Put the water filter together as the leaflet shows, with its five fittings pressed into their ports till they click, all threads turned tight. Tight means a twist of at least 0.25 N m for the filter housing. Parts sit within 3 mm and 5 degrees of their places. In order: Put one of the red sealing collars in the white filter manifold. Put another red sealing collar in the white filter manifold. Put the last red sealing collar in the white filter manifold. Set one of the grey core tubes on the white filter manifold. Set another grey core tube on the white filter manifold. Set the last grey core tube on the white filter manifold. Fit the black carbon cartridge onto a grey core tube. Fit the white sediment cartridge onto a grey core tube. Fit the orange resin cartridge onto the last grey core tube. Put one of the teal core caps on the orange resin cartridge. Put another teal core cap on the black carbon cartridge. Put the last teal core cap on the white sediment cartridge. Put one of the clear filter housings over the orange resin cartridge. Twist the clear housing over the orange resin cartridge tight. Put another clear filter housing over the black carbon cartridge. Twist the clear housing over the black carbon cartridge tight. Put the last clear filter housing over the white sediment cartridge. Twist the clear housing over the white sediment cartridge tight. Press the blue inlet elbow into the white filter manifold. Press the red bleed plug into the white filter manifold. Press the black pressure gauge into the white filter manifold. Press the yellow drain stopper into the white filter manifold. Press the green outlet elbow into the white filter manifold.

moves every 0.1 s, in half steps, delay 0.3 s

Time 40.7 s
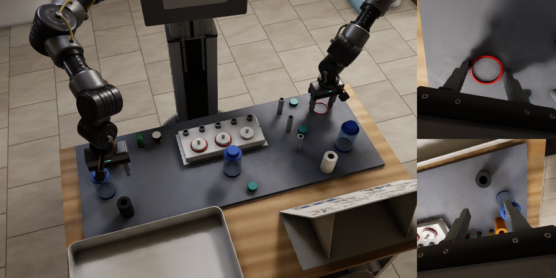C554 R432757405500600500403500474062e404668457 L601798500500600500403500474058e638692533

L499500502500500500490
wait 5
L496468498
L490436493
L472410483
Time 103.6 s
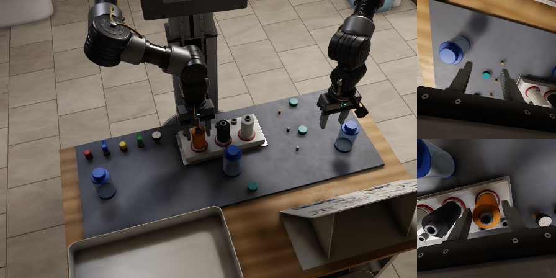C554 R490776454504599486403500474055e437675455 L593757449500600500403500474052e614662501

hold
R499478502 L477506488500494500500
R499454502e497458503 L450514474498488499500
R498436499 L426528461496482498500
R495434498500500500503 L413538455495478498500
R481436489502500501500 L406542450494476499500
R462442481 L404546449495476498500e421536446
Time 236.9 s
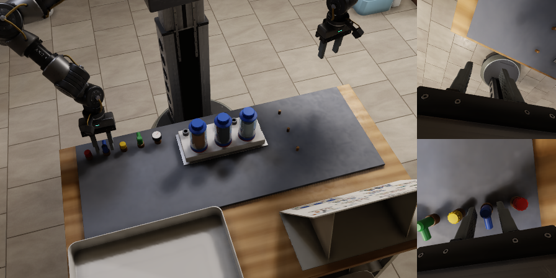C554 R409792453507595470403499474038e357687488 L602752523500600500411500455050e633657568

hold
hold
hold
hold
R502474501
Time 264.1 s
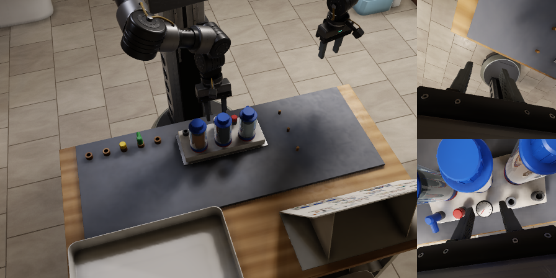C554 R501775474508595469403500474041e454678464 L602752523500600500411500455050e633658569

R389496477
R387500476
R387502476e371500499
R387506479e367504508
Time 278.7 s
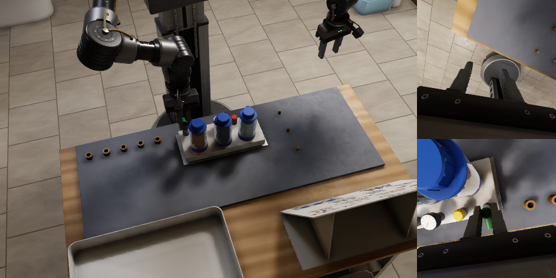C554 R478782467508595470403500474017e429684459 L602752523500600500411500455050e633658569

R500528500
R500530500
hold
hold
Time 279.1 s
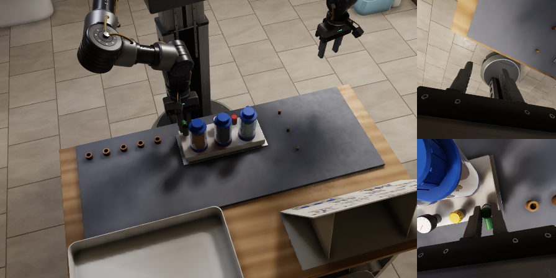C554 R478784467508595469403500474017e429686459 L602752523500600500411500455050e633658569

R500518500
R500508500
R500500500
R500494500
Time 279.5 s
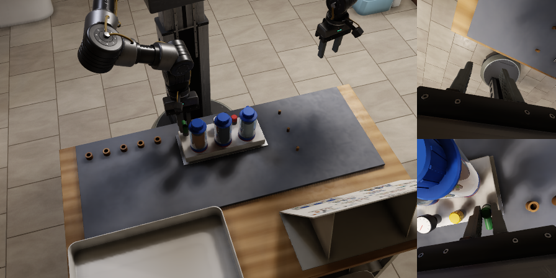C554 R478784467508594468403500474017e429686459 L602752523500600500411500455050e633658569

hold
hold
R500496500502500501515
R500498500
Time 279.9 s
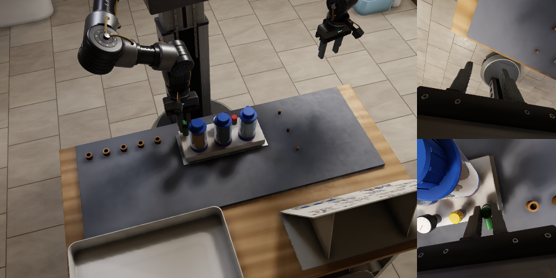C554 R478784467508595469403500474017e429686459 L602752523500600500411500455050e633658569

R500500500
hold
hold
hold
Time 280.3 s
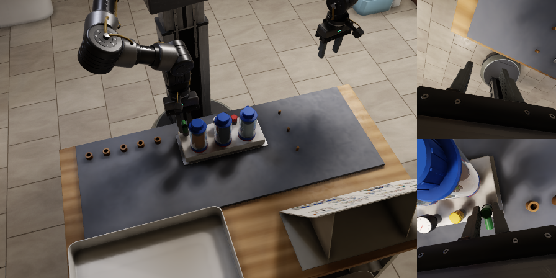C554 R478784466508595469403500474032e429686459 L602752523500600500411500455050e633658569

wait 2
R500478500
R498452499
R489428495502500501500e486434500
R475420487504500501500e457426501
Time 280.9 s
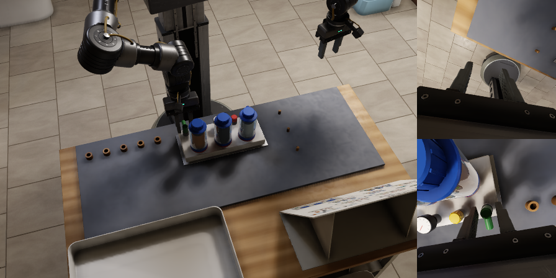C554 R478784467508595470403500474032e429686459 L602752523500600500411500455050e633658569

R451424472509500501500e422428506
R429436459514500505500e394450511
R414452451517500504500e384462518
R408466447517500504500
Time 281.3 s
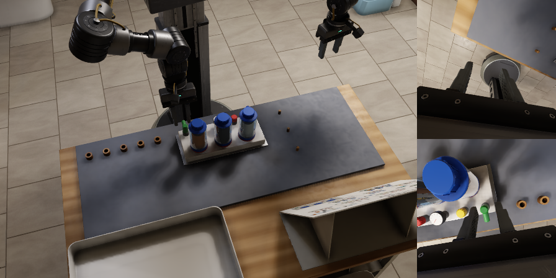C554 R475770465508596471404500474032e426675459 L602752523500600500411500455050e633658569

R405476444517500504500
R405478444518500506500
R405480447518500506500
R406480446518500506500
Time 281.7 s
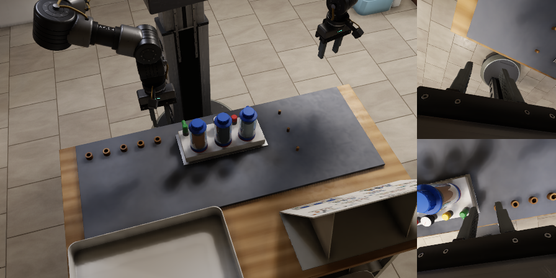C554 R457761454505598483404500474032e399667464 L602752523500600500411500455050e633658569

R411480449517500504500
R419476452514500505500e468486517
R443472467509500504500e485480511
R467472481
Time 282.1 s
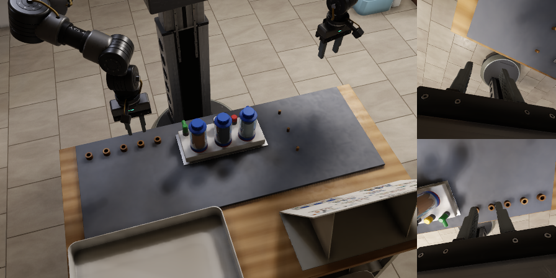C554 R441757445502600494404500473032e388666468 L602752523500600500411500455050e633658569

R489482495502500501500
R497492498
hold
hold
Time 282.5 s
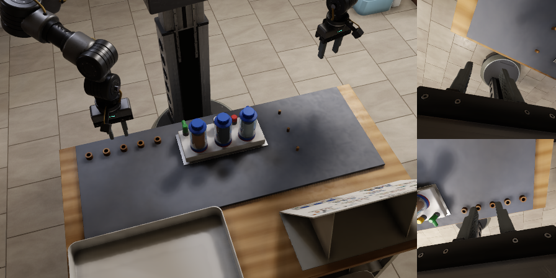C554 R430752439500600499404500473032e383663471 L602752523500600500411500455050e633658569

hold
hold
hold
hold
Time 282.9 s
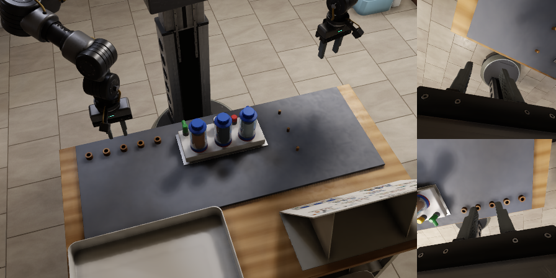C554 R430752439500600500404500473032e383663471 L602752523500600500411500455050e633658569

hold
hold
hold
hold
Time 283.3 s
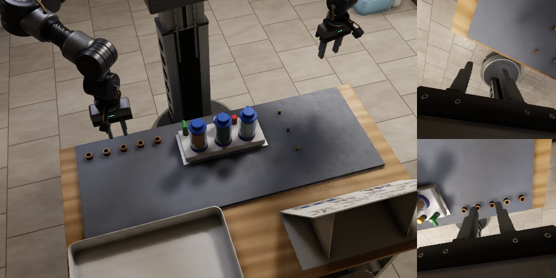C554 R430752439500600500404500473032e383663471 L602752523500600500411500455050e633658569

hold
hold
hold
hold
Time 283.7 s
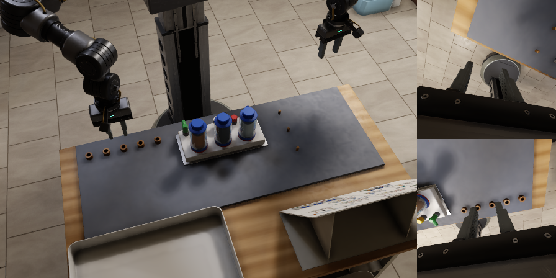C554 R430752439500600500404500473032e383663471 L602752523500600500411500455050e633658569

done
